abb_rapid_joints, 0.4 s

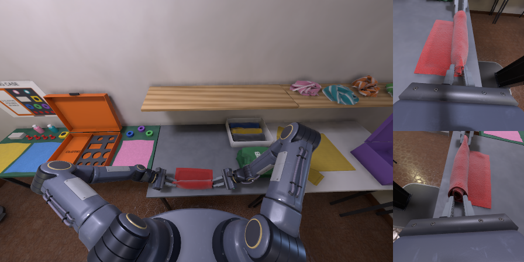R joints 22 64 -5 112 63 36 168, 352 -113 36, -1 77 -64, 97 17 20, 21. L joints 57 70 30 108 -9 28 -123, 350 139 34, -2 -80 -60, -100 3 0, 19. Torso joints 591. Base. Head 0 48. Camera 52 1 843, 67 0 -74, 0 -100 0
T_ROB_R: MoveAbsJ [22.2,63.9,-5.3,112.0,62.6,36.3,168.2], vmax, fine, tool0;
T_ROB_R: g_MoveTo 20.8;
T_ROB_L: MoveAbsJ [56.8,70.1,29.7,108.5,-8.7,28.3,-122.6], vmax, fine, tool0;
T_ROB_L: g_MoveTo 18.6;
Set_torso [590.9];
Set_base [0.0,0.0,0.0];
Set_head [0.1,47.9];

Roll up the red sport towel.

T_ROB_R: MoveAbsJ [21.7,59.9,-9.8,112.4,59.3,41.6,170.4], vmax, fine, tool0;
T_ROB_R: g_MoveTo 33.0;
T_ROB_L: MoveAbsJ [56.8,70.0,29.7,108.4,-8.8,28.4,-122.6], vmax, fine, tool0;
T_ROB_L: g_MoveTo 16.4;
Set_base [0.1,-0.2,0.0];
Set_head [0.3,47.9];
